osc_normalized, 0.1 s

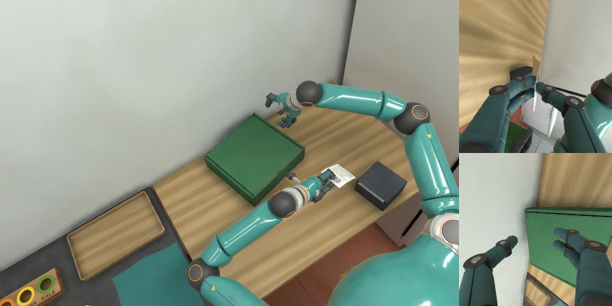R 710 -145 213, 56 12 -82, -80 -16 -57, 57, tips 0 -38 146, 12 37 147, -12 37 147. L 416 -139 173, 10 -87 -49, 5 -48 87, 0, tips 0 7 145, 12 -6 146, -12 -6 146. Base. Camera 53 297 1189, 52 -19 -83, -53 -83 -15

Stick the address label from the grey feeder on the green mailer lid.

[0.000, 0.000, 0.000, 0.000, 0.000, 0.000, 0.10, 0.000, 0.000, 0.000, 0.000, 0.000, 0.000, 0.000, 0.000, 0.000, 0.051, 0.044, 0.003, 0.000, 0.000, 0.000, 1.00, 0.000, 0.000, 0.000, 0.000, 0.000, 0.000, 0.000, 0.000, 0.000, 0.000, 0.000, 0.000]
